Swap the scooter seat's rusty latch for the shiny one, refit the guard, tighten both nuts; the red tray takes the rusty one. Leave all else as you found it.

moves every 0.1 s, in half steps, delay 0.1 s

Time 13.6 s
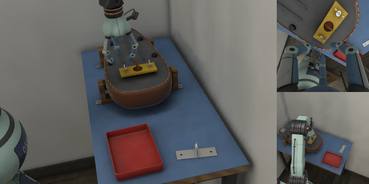C535 R471644506500600499522499403047t500465646i526515646m474515646e414528470

R500508500500504500500t500506500i496498499m504498499
Rt500508499i494496498m506497498
Rt500508498i492495497m508495497
Rt500499501i506503502m495503502
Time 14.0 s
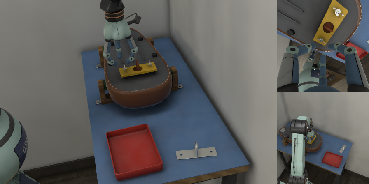C535 R471646506500600499519500402035t500471645i521512645m479512645e414528470

hold
Ri508505503
hold
R499502498
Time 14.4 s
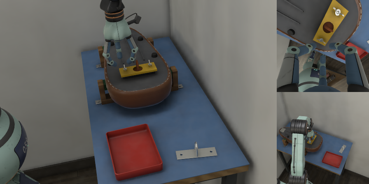C535 R471646506500600500519500402042t500471646i525514646m475514646e414528470

R499506487502498499500
R498514477
R498528477
R496538482
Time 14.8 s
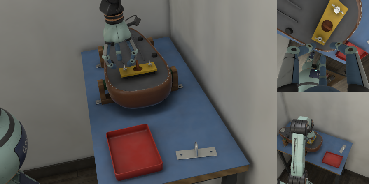C535 R471647504500600500520500402044t500470646i526515647m475515647e414528469

R498536492
R502528495
R511516486
R522506476
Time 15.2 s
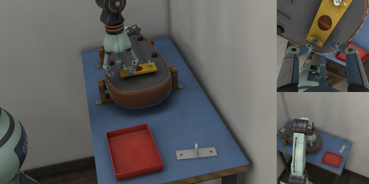C535 R470655501500600500520500402044t500470646i526515647m474515647e417530470

R534500482
R538498500
R534498522
R521500536
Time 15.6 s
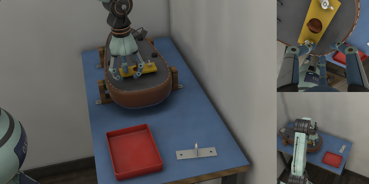C535 R477655498500600500520501402043t500471646i526515647m474515647e422533470

R500502542t500497501
R480500538
R465500521t500496501
R459500502t500496501
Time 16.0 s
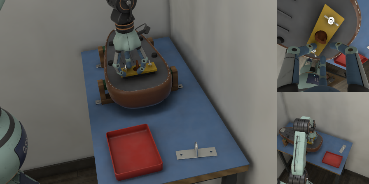C535 R477655506500600500520500402043t500471646i526515647m474515647e421533473

R465500481
R478500466
R498500459
R518500463
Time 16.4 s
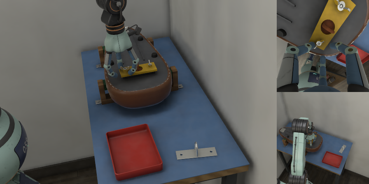C535 R470655502500600500519500402047t500466648i526515647m474515647e418530470

R532498479t500504499
R542498496t500506499
R543498517t500506499
R529502535t500503499
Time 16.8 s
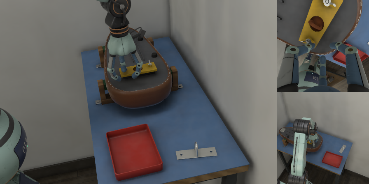C535 R477655498500600500520501402044t500470647i526515647m474515647e421532470

R506500541
R485500538
R470500525t500496501
R460500508t500495501
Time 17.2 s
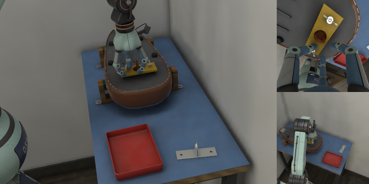C535 R477655506500600500520500402041t500474645i526515647m474515647e421533473

R463500486t500495502
R472500469t500496501
R492500460
R513500461
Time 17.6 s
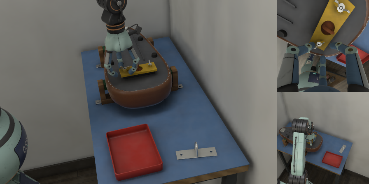C535 R470655502500600500519500402046t500466647i526515647m474515647e418530470

R530500475t500503499
R540500490t500505499
R543498513t500506499
R536500530
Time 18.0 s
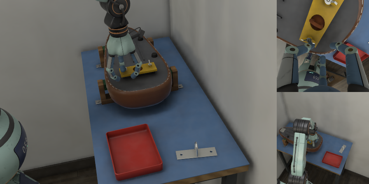C535 R475654498500600501520501402046t500467647i526515647m474515647e420531469

R515500542
R490502540
R471500529t500497501
R461500511t500496501
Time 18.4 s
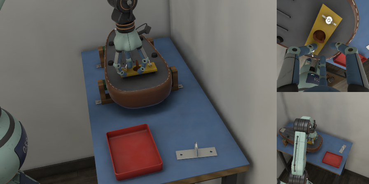C535 R477655505500600500520500402042t500473646i526515647m474515647e421533473

R463500491t500495501
R468500473t500496501
R487500462t500498501
R507500459
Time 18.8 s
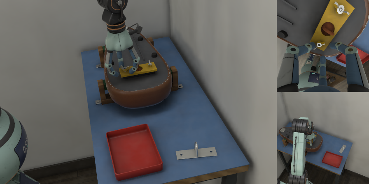C535 R470654503500600500520500402046t500467647i526515647m474515647e417530470

R526500470t500503500
R539500484t500505499
R541498507
R537500527t500503499
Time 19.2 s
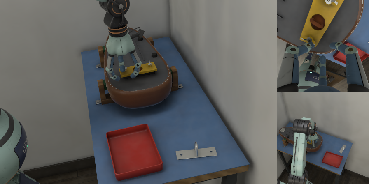C535 R475654498500600501520501402045t500468647i526515647m474515647e421532469

R519500540t500502499
R497500541t500499500
R476500533t500497501
R464500517t500496501
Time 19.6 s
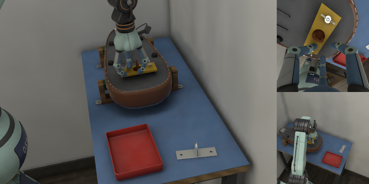C535 R478654505500600500520500402041t500474646i526515647m474515647e421533473

R461500496t500495501
R465500477
R481500465t500498500
R498500463
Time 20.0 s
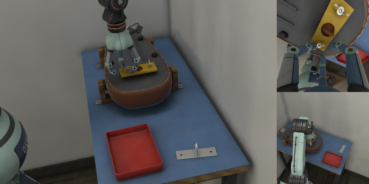C535 R471654503500600500520500402046t500467647i526515647m474515647e417530470

R502498495
R498498525t500504500
R497498537t500503500
R496498530
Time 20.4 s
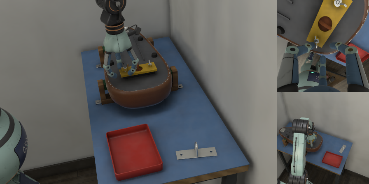C535 R471654503500600500519500402045t500468647i526515647m474515647e417530471

hold
R500500504
hold
hold
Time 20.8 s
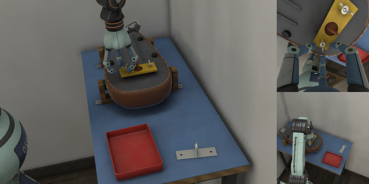C535 R470654507500600500520500402044t500469647i526515647m474515647e417531472

Rt500507500i495497500m505497500
Rt500504499i498499499m502499499
Rt500505498i493496498m506496498
Rt500505500i496497500m504498500
Rt500503501i497498501
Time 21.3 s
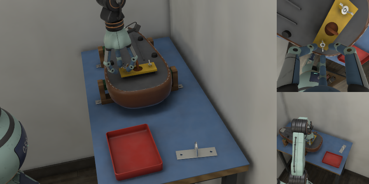C535 R470654507500600500520500402031t500476646i520512646m480512646e417531472

Rt500503501i497499501m502499501
Rt500504500i496498500m503498500
Rt500502499i498499499m501499499
Rt500505498i494496497m506497497
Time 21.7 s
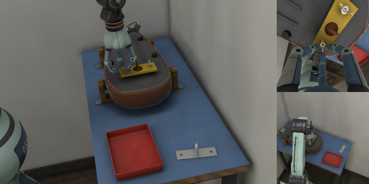C535 R470654507500600500520500402025t500480647i517510647m482511646e417531472

Rt500501500i498499500m501499500
Rt500504499i495497498m504497499
Rt500506498i493496497m507496497
Rt500499501i502501501m500500501
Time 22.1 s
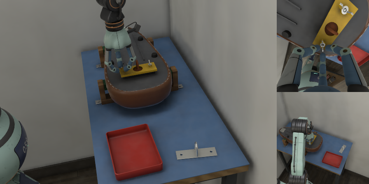C535 R470654507500600500520500402013t500485645i512507644m487507644e417531472

Rt500499501i500500501m500500501
Rt500496502i505503503m496502503
hold
hold
R498500501500504500500m499501500
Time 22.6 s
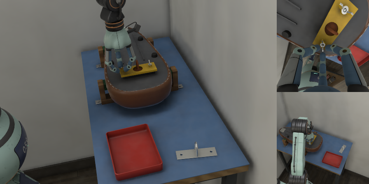C535 R470654507500600500520500402019t500482647i515509647m485508647e417531472

R499500503500510500500t500505500i496497500m504498500
hold
Rt500505500i495497500m504498500
Rt500505500i495497500m505497500
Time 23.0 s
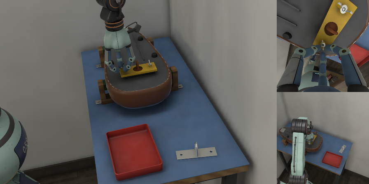C535 R470654507500600500515500401012t500486647i512507647m488507647e417531472

Rt500505500i495498500
Rt500505500i495497500m505497500
Rt500505500i499499499m505497500
Rt500501499i497498498m502499499
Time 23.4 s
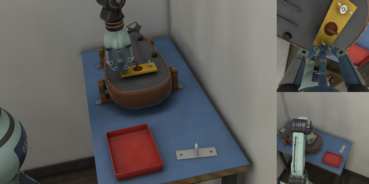C535 R470654507500600500515500401003t500491647i509505648m492504647e417531472

Rt500504497i493496495m505497496
Rt500506496i489494494m508495494
R500500500500494500500
R503498496500460500500t500506497i491494495
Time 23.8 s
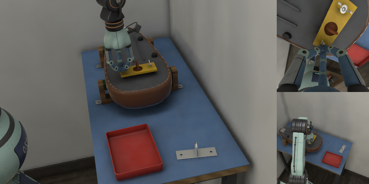C535 R470654507500600500516500401001t500492646i508505647m493504646e417531472

R508496494499424498500
R512496492499410498500t500507497i491494495
R515496493500406500500t500508496i490493494m510496495
R514498498500404500500t500510495m510496494
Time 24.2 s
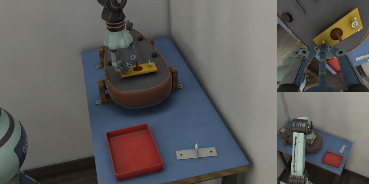C535 R472654506500600500571500430000t500491647i507504647m493503646e418531472

R515498500499402498500
R514496502499402498500
R515496504500402500500
R514498507500404500500
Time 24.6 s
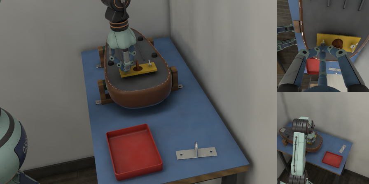C535 R475653506500600500600500496000t500492647i507505647m494503646e420532472

R511500508499412498500
R505498506499444498500i490492494
R501496502
R500496500
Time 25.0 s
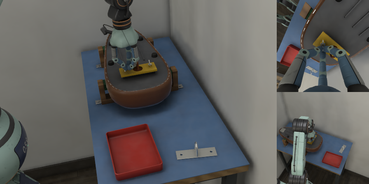C535 R476653507501600500593499537000t500492647i507504647m494503645e420532473

hold
hold
hold
R508492488i490491493m508496496
R517486470500502500500
